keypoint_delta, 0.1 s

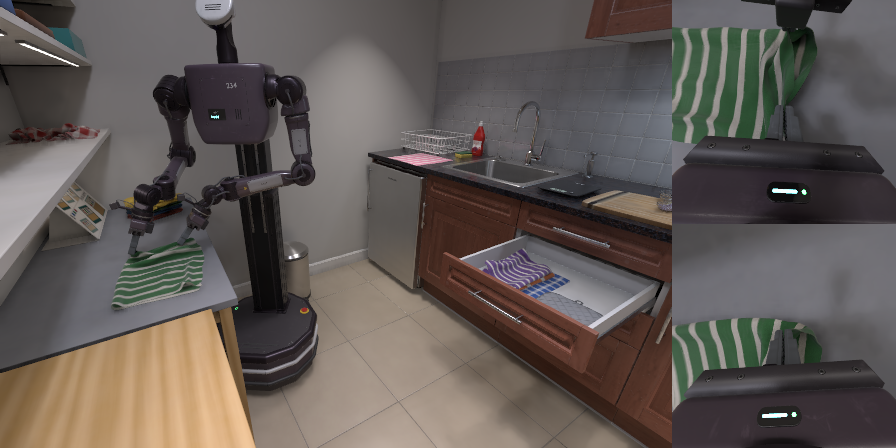R -737 522 1023, -33 90 -30, -43 14 89, 1. L -592 522 1094, -55 75 -37, -43 13 89, 3. Base. Camera 1356, -1 39 92, 100 2 0

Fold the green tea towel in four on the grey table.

R506484484497503508501501500 L506484485499501503499502503 B500500500
